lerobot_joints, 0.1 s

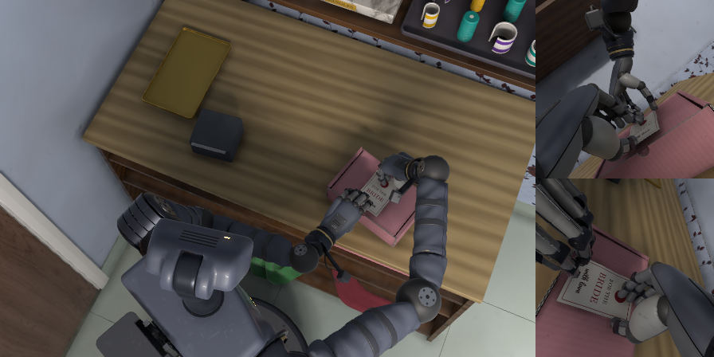R joints 76 12 -78 53 98 -71 -52, 619 -13 93, -3 -12 -99, 4 99 -13, 31, tips 15 23 124, 21 69 126, 4 70 125, -12 71 122, -27 72 109. L joints 18 9 -61 110 -57 -75 64, 516 -9 113, 74 10 -67, -67 -1 -74, 19, tips 14 -28 125, 21 -62 126, 4 -62 125, -12 -62 122, -28 -65 109. Torso joints 666. Base. Camera -17 -334 1749, 23 31 -92, 74 -67 -4
{"right_j1.pos": 75.8, "right_j2.pos": 12.2, "right_j3.pos": -78.0, "right_j4.pos": 53.1, "right_j5.pos": 97.8, "right_j6.pos": -70.6, "right_j7.pos": -51.9, "right_grip.pos": 32, "right_thumb_x.pos": 15.0, "right_thumb_y.pos": 23.5, "right_thumb_z.pos": 124.1, "right_index_x.pos": 21.1, "right_index_y.pos": 69.2, "right_index_z.pos": 126.2, "right_middle_x.pos": 4.2, "right_middle_y.pos": 69.7, "right_middle_z.pos": 125.4, "right_ring_x.pos": -12.4, "right_ring_y.pos": 71.0, "right_ring_z.pos": 121.9, "right_little_x.pos": -27.1, "right_little_y.pos": 72.4, "right_little_z.pos": 109.4, "left_j1.pos": 18.4, "left_j2.pos": 8.8, "left_j3.pos": -61.4, "left_j4.pos": 110.1, "left_j5.pos": -57.1, "left_j6.pos": -75.4, "left_j7.pos": 64.4, "left_grip.pos": 19, "left_thumb_x.pos": 14.3, "left_thumb_y.pos": -28.4, "left_thumb_z.pos": 124.7, "left_index_x.pos": 21.2, "left_index_y.pos": -62.0, "left_index_z.pos": 125.6, "left_middle_x.pos": 4.4, "left_middle_y.pos": -62.0, "left_middle_z.pos": 125.0, "left_ring_x.pos": -12.3, "left_ring_y.pos": -62.3, "left_ring_z.pos": 121.7, "left_little_x.pos": -28.1, "left_little_y.pos": -64.8, "left_little_z.pos": 109.2, "t1.pos": 665.7, "forward.pos": 0.0, "left.pos": 0.0, "turn_left.pos": 0.0}

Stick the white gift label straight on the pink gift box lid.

{"right_j1.pos": 75.5, "right_j2.pos": 11.4, "right_j3.pos": -78.5, "right_j4.pos": 51.5, "right_j5.pos": 97.5, "right_j6.pos": -70.7, "right_j7.pos": -52.5, "right_grip.pos": 38, "right_thumb_x.pos": 15.0, "right_thumb_y.pos": 23.2, "right_thumb_z.pos": 124.2, "right_index_x.pos": 21.1, "right_index_y.pos": 72.8, "right_index_z.pos": 126.9, "right_middle_x.pos": 3.4, "right_middle_y.pos": 76.0, "right_middle_z.pos": 127.0, "right_ring_x.pos": -12.5, "right_ring_y.pos": 71.5, "right_ring_z.pos": 121.9, "right_little_x.pos": -27.1, "right_little_y.pos": 72.3, "right_little_z.pos": 109.4, "left_j1.pos": 17.7, "left_j2.pos": 14.0, "left_j3.pos": -60.2, "left_j4.pos": 115.3, "left_j5.pos": -52.9, "left_j6.pos": -74.4, "left_j7.pos": 64.1, "left_grip.pos": 17, "left_thumb_x.pos": 15.3, "left_thumb_y.pos": -31.4, "left_thumb_z.pos": 124.7, "left_index_x.pos": 21.2, "left_index_y.pos": -62.2, "left_index_z.pos": 125.7, "left_middle_x.pos": 4.4, "left_middle_y.pos": -62.1, "left_middle_z.pos": 125.0, "left_ring_x.pos": -12.3, "left_ring_y.pos": -62.5, "left_ring_z.pos": 121.7, "left_little_x.pos": -28.0, "left_little_y.pos": -64.9, "left_little_z.pos": 109.2, "t1.pos": 665.8, "forward.pos": 0.2, "left.pos": 0.0, "turn_left.pos": 0.0}
